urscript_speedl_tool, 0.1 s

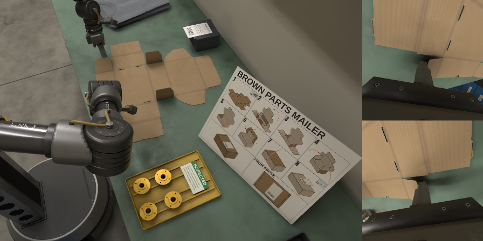R -243 875 585, -1 94 33, 25 33 -91, 0. L -334 875 920, 15 94 -29, 25 -32 -91, 0. Base. Camera 899, 0 83 56, 100 0 0

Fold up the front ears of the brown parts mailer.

speedl(in_tool([0.007, -0.024, -0.010, 0.82, 0.02, 0.08]), a=5) # right
rq_move(255) # right
speedl(in_tool([0.002, 0.025, -0.015, -0.75, 0.00, -0.07]), a=5) # left
rq_move(255) # left
set_base([0.000, 0.000, 0.00])
